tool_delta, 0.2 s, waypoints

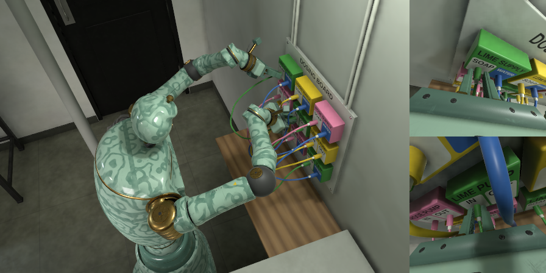R 218 1074 979, 71 58 40, 30 28 -91, 16. L 174 955 1115, 81 58 10, 29 -25 -92, 23. Camera 1423, -9 76 65, 99 11 0

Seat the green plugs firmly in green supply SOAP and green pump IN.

R500501497500500500508 L500500497500501499501
